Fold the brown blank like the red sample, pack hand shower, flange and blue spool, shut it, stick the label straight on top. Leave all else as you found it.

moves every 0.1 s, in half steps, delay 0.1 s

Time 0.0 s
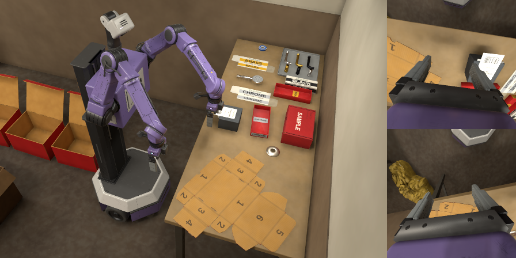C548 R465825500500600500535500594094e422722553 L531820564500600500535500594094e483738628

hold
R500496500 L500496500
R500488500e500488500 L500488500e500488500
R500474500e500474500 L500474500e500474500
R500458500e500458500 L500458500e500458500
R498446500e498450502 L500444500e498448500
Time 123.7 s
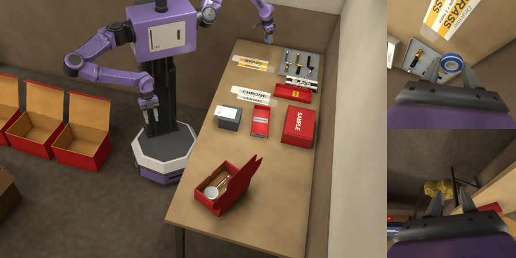C548 R453830569513591462595500533040e367750582 L630817734526596505485499599053e554707738

L491478354498512500500e523468453
L491476352498510500500e527472453
L490476344498508500500e533476446
L489476338500510500500e538476440
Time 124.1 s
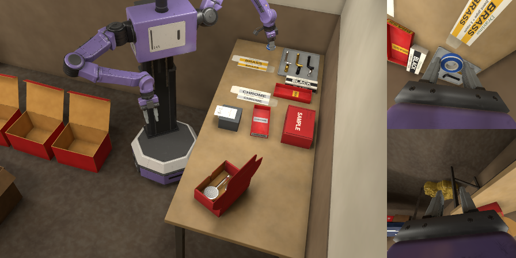C548 R453830569513591462595500533040e367750582 L628812709526597502494500600053e558700729

L489478332500510500500e542488443
L488478328498510500500e547516471
L488476328498508500500e555540488
L488474330498508500500e563558491
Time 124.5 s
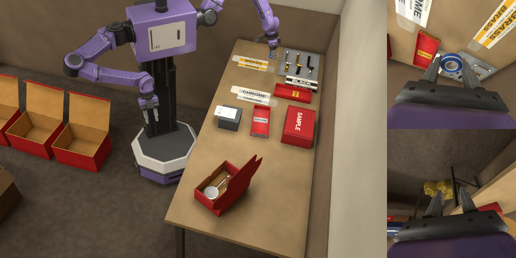C548 R453830568513591462595500533040e367750582 L626808681526597501500499600053e565697720

L491472332498508500500e571554470
L491474334498510500500
L493478352
L493484376500506498500e560562460
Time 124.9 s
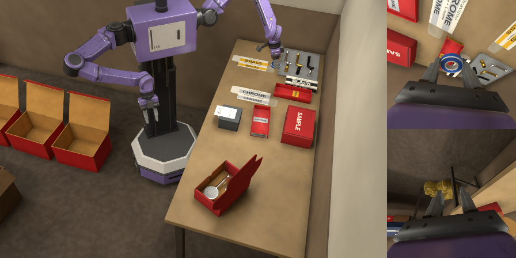C548 R453830569514591462595500533040e367750582 L624804652526597499505500600053e577706716

L493486398498506500500e565620491
L494488420e561642506
L499490450498504498500e541610506
hold
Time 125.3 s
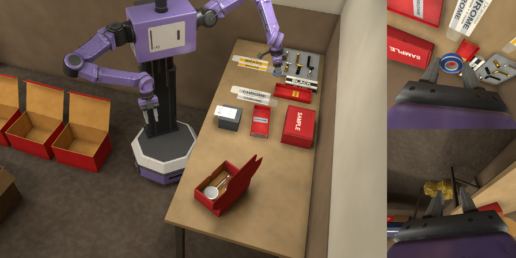C548 R453830568514591462595500533040e367750582 L623801633525597498508500600053e588723712

hold
hold
hold
hold
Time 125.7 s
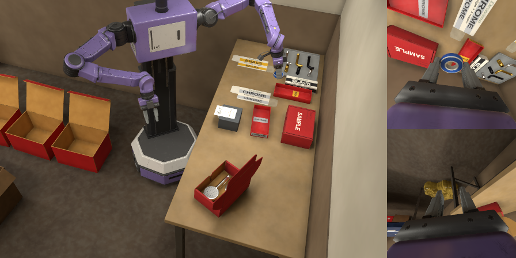C548 R453830569514591462595500533040e367750582 L623801630526596497509500600053e590729711

hold
L502502502
L500502502
hold
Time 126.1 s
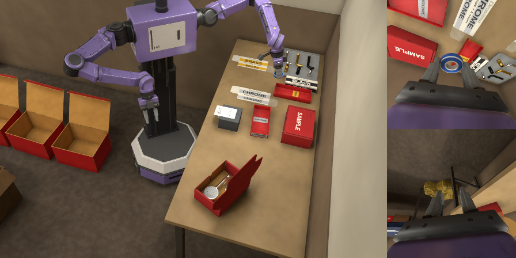C548 R453830569513591462595500533040e367750582 L623801630526596497509500600053e590729711

hold
hold
hold
B500500497
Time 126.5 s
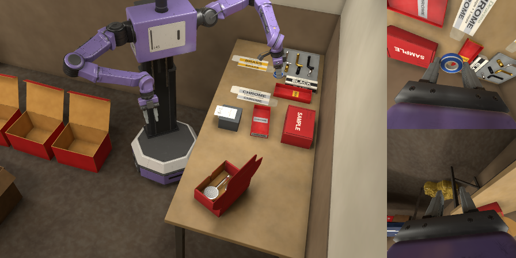C548 R453830569514591462595500533040e367750582 L623801631526596497509500600053e590729712

B500500488
B500500473
R498500500 L498498498 B500500456
R496500498 L498498496 B500500443
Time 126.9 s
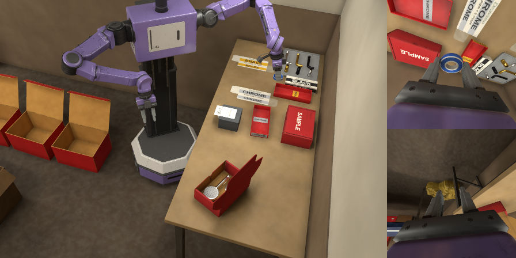C548 R448830569512591461596500528040e364750585 L621801623526596496514500599053e591729708

B500500433
R496500500 L498500496 B500500426
L498500498 B500500421
B500500421
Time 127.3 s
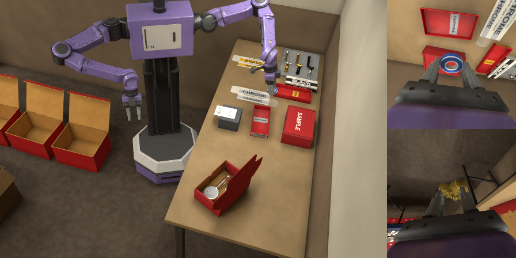C548 R427830573504591460600500510040e349750604 L607801593525596491532500595053e594729684

B500500425
B500500431
R500500500 B499500441
B499500453
